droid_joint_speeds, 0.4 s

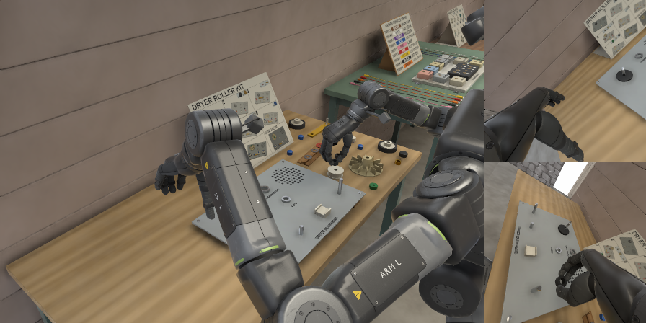R joints 30 53 -27 128 69 -78 0, 368 -180 141, 0 0 -100, 63 78 0, 15, tips 16 31 124, 24 62 125, 6 59 125, -10 43 56, -22 42 51. L joints 59 73 -29 108 82 -86 14, 434 382 305, 0 -1 -100, -97 25 0, 96, tips 15 12 123, 21 -106 124, 4 -106 125, -13 -107 122, -28 -104 102. Torso joints 360. Base. Camera -13 828 774, 50 -69 -52, -81 -59 -1

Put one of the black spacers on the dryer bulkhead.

[-0.02, 0.02, 0.02, -0.02, 0.02, 0.02, -0.03, 0.99, 0.000, 0.000, 0.000, 0.000, 0.000, 0.000, 0.000, 0.000, 0.000, 0.000, 0.000, 0.000, 0.000, 0.000, 0.000, 0.02, -0.03, -0.01, 0.01, -0.02, -0.03, 0.02, 0.00, 0.000, 0.000, 0.000, 0.000, 0.000, 0.000, 0.000, 0.000, 0.000, 0.000, 0.000, 0.000, 0.000, 0.000, 0.000, 0.000, -0.054, 0.083, -0.184]
